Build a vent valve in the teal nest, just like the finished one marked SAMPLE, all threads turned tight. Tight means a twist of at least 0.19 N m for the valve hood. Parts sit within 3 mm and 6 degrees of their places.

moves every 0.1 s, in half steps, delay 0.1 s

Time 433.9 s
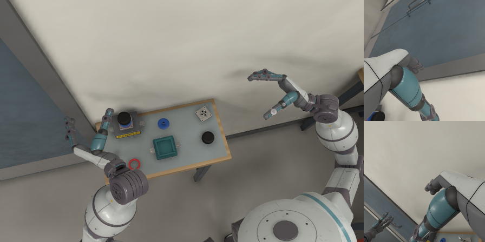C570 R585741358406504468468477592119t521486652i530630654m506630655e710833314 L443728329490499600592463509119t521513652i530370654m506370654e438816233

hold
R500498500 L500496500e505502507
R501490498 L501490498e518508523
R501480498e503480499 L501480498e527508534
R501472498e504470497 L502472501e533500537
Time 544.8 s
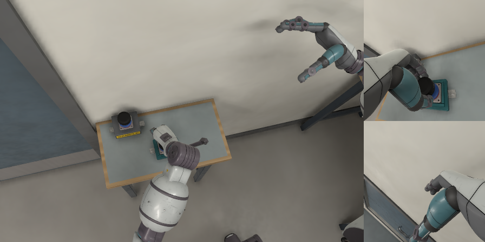C570 R585670358406504467468477592119t521486652i530630654m506630655e711758308 L502804331499600500558501419045t523475653i534410654m509410653e480786208

L498508499501582498500
L498508499501580498500t498484497
L498508499499580497500
L497508501499580497500
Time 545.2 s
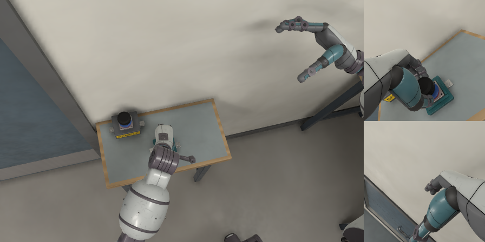C570 R585670358406504468468477592119t521486652i530630654m506630655e711758307 L502804331499600500504500400044t523475653i534410655m508411654e467776200

L497508501499580497500
L497506501499568497500
L502502501500472500500
hold
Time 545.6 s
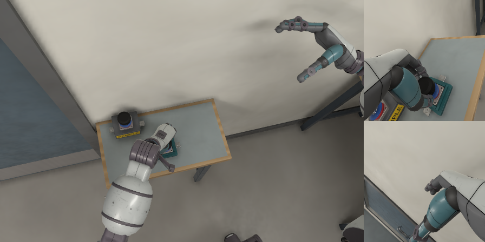C570 R585670358406504468468477592119t521486652i530630654m506630655e711758307 L502804331499600500458500409044t524475653i534409655m508412653e458766201

hold
R500498500
hold
Lt503493499i499504499m500503499e509508500
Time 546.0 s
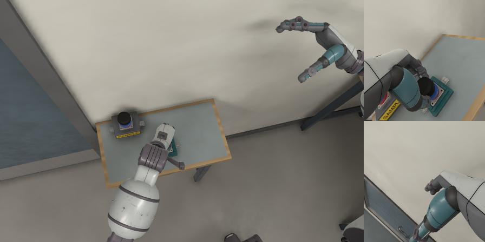C570 R585670358406504468468477592119t521486652i530630654m506630655e711758308 L503804331499600501480500402044t517474652i534410655m509410654e460769199

Lt499500500i500499500m499500500
Lt499500500m500499500
Lt500501500i500499500m500499500
Li500499500m500499500
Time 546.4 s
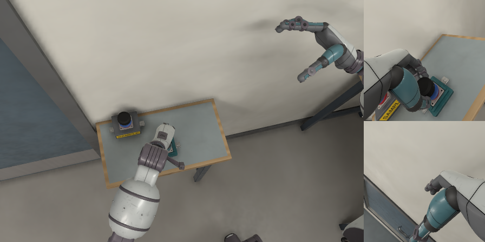C570 R585670358406504467468477592119t521486652i530630654m506630655e711758307 L503804331499600501480500402047t517476653i534409655m508409654e461770199

Lt500501500i500499500m500499500
Lt501504500i500495500m500495500
Lt503505500i499494499m501494500
Lt504504501i499496500m501496501
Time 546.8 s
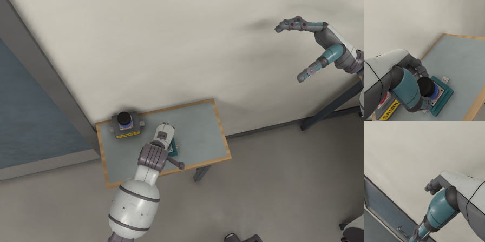C570 R585670358406504467467477592119t521486652i530630654m506630655e711758308 L502805331499600500481500402052t517478653i534406655m508406654e461770199

Lt503501501
L500498500i500501500
L498494499t501499500m500501500
Lt501495500i500503500m500504500
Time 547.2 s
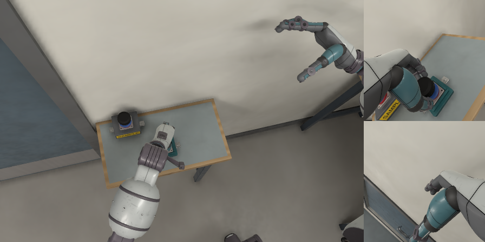C570 R585670358406504467468477592119t521486652i530630654m506630655e711758308 L502804331499600500481500402057t521481653i534404655m509403655e461770199

L500500500t501494500i500505500m500506500
L500504500
Lt500501500i500505500m500506500
Lt500501500i500501500m500506500
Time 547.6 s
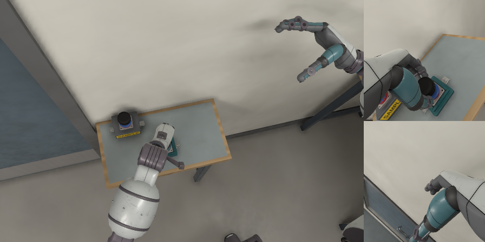C570 R585670359406504468468477592119t521486652i530630654m506630655e711758307 L502804331499600500481500402048t521478654i534408655m509411655e461769199

Lt500495499i500502500m500503499
Lt501484498i499506499m499505498
L500504500500502500500t502475495i499510498m499509496
L500508500500510500500t502475494i499511497m499511496
L500510500500516500500t502474494i499513497m500512496
L499512502498518499500t502475494i499513498
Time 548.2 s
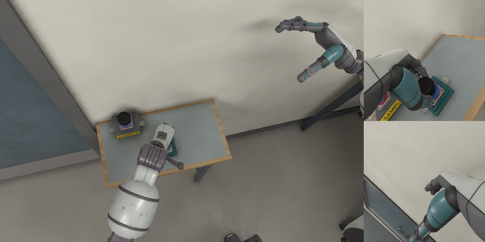C570 R585670358406504467467477592119t521486652i530630654m506630655e711758307 L502804331498600501476501403043t522474653i534409654m508411654e460769199

L499514502498518499500m500511497
L500514500497518501500
L500514500497520501500
R499500502 L500512500498520499500t498476494
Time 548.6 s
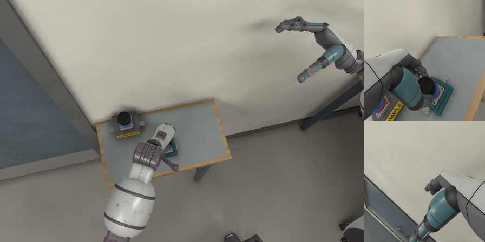C570 R585670358406504467467477592119t521486652i530630654m506630655e711758307 L502804331498600501466500406043t524474653i534409655m508412654e459767200

L500512500498516499500
L501512498498512499500
L501510498500510500500t495476494
L501510498500510500500
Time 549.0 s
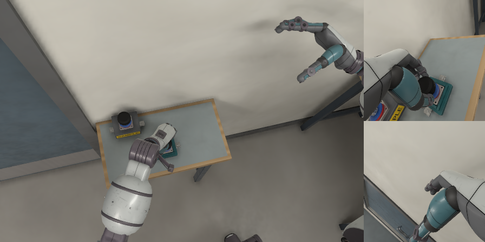C570 R585670358406504467467477592119t521486652i530630654m506630655e711758307 L502804331499600501456500410042t526474653i534409655m508412654e458765201

L500510500497508501500
L502512501497508501500
L502512501498508499500t494476494
L500510500500508500500
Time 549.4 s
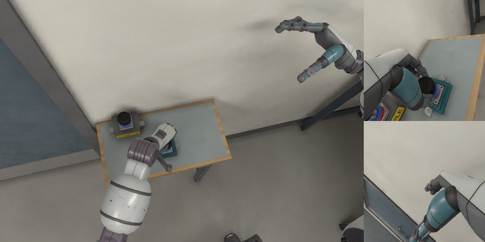C570 R585670358406504467467477592119t521486652i530630654m506630655e711758307 L502804331499600501452500412042t525474653i534410655m508413654e458765202

L500512500499508502500
L500512500497510501500
L500512500498510499500
L500512500500508500500t493476494m501509498
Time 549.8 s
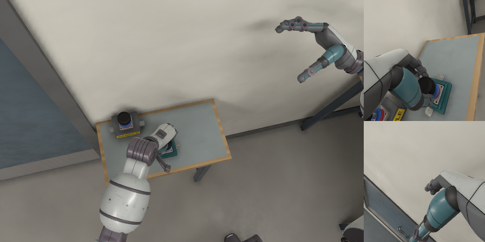C570 R585670358406504468468477592119t521486652i530630654m506630655e711758307 L502804331498600501448500415042t525474653i534409655m508413654e457764203

L501512498500508500500
L501512498497510501500
L500512500497510501500
L502512501498508499500
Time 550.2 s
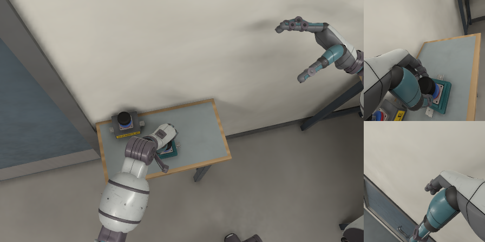C570 R585670358406504468468477592119t521486652i530630654m506630655e711758307 L502804331499600501444500417042t522473653i534409655m508412654e457764203

L500512500500508500500
L500512500500510500500
L500512500497510501500
L500512500497508501500
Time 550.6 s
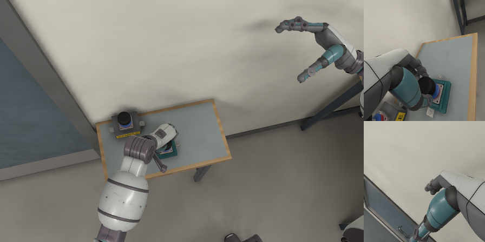C570 R585670358406504467467477592119t521486652i530630654m506630655e711758307 L502804331499600501441500419042t522473653i534409655m508412654e457763204

L501512498498508499500
L501512498500510500500
L501512498500510500500
L499500502500500500500
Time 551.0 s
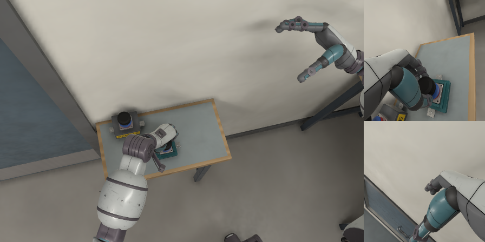C570 R585670358406504467468477592119t521486652i530630654m506630655e711758307 L502804331499600501437500422042t522473653i534409655m508413654e457763204

hold
hold
L500502500
hold
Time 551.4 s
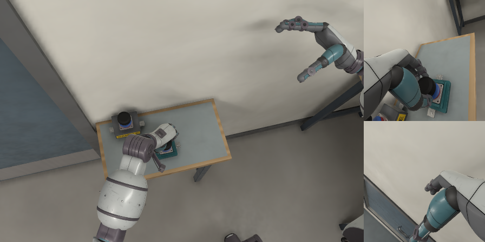C570 R585670358406504468468477592119t521486652i530630654m506630655e711758308 L502804331499600501438500421042t521473653i534410655m508412654e457763204

Lt496479495i498512497m501508497
Lt498491498i499505499m501504499
Lt500501500i500499500m499500500
Lm500499500
Li500499500m500499500
Lt499500500m500499500
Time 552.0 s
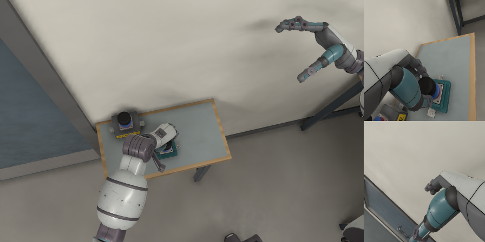C570 R585670358406504467468477592119t521486652i530630654m506630655e711758307 L502804331499600501438500422046t522476653i534408655m508411654e457763204

Lt499501500i500498500m500498500
Lt499505500i500495500m500493500
Lt500506500i500494500m501492500
Lt500505500i499497500m501495500
Lt500501500i499501500m501499500
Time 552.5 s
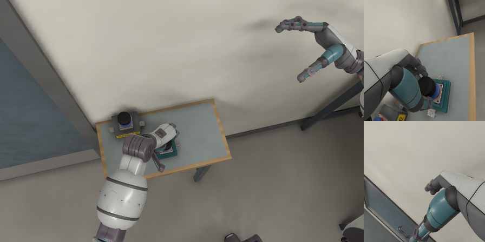C570 R585670358406504467468477592119t521486652i530630654m506630655e711758307 L502804331499600501437500422057t521480653i534403655m509404655e457763204

L500492500t500502500i500499500m500498500
L501478498t500504500i500496500m500496500
L500460496502500501500
L502448492506500501500m500497500
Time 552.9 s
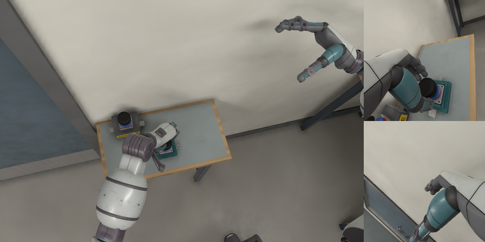C570 R585670358406504467468477592119t521486652i530630654m506630655e711758307 L502801331499600501437500422062t521483653i534401655m509401655e456762205

L505444487513500505500
L507448481521500507500
L508454477529500509500
L508458475531500509500
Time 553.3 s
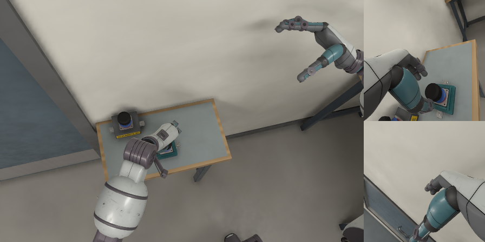C570 R585670359406504467467477592119t521486652i530630654m506630655e711758307 L503789329495599513437507422066t521485653i534399655m509399655e453760200

L508460472533500510500
L508464472533500510500
L510466472529500509500
L509468473523500508500
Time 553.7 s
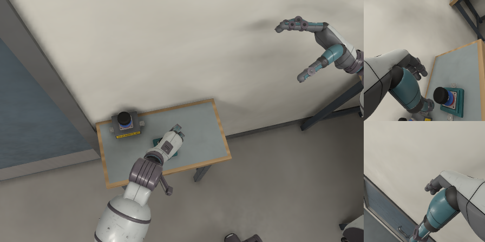C570 R585670358406504467467477592119t521486652i530630654m506630655e711758307 L504781324487592536437520425066t521485653i534399655m509399655e452759186

L507476479517500507500
L506486485510502503500
L504492493
L501496498502500501500
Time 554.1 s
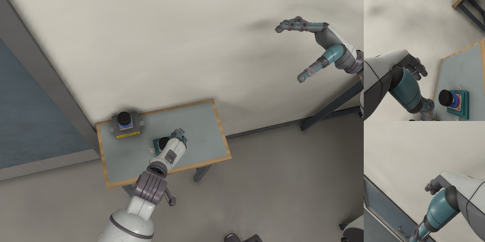C570 R585670358406504467468477592119t521486652i530630654m506630655e711758307 L506776320485587546435526428066t521485653i534399655m509399655e451758177

hold
hold
hold
hold
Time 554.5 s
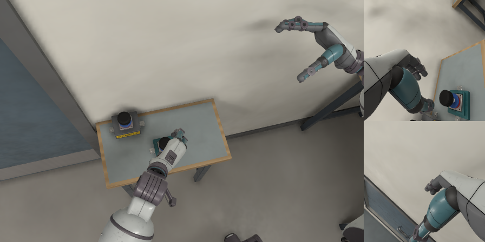C570 R585670358406504467467477592119t521486652i530630654m506630655e711758307 L506775320484587546435526428066t521485653i534399655m509399655e451758177

hold
hold
hold
hold
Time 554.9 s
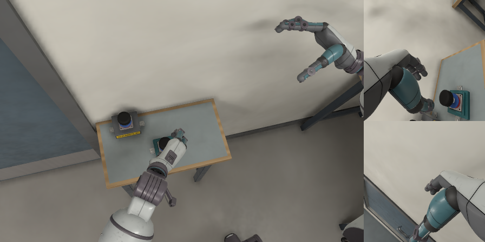C570 R585670358406504467468477592119t521486652i530630654m506630655e711758307 L506775320484587546436526428066t521485653i534399655m509399654e451758177

hold
hold
hold
hold
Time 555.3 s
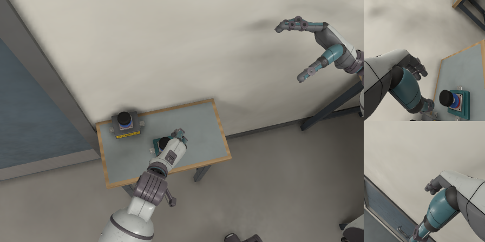C570 R585670358406504467468477592119t521486652i530630654m506630655e711758307 L506775320484587546436526428066t521485653i534399655m509399655e451758177

done
